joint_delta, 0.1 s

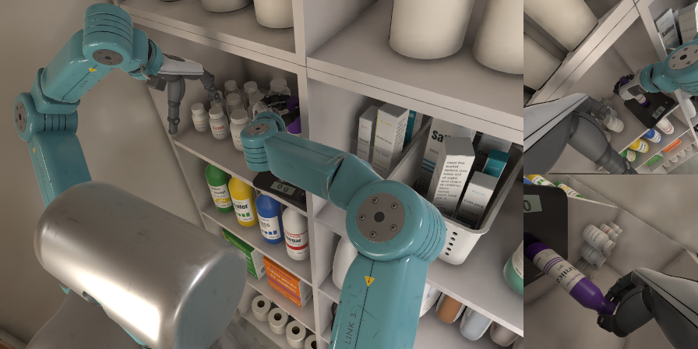R joints 123 -8 -105 83 -138 48 -171, 525 184 1641, 97 -9 -21, 7 99 -10, 24, tips 15 29 123, 22 67 125, 4 69 125. L joints 141 57 -84 110 -77 108 -123, 330 269 1720, -3 3 -100, -100 -6 3, 96, tips 15 12 123, 21 -106 124, 4 -106 125. Torso joints 704. Camera 0 -256 2135, 47 52 -71, 64 -76 -13

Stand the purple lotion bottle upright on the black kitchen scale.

R485504512506487512494485t502526490i499482494m501490497 L500501500502501500501500
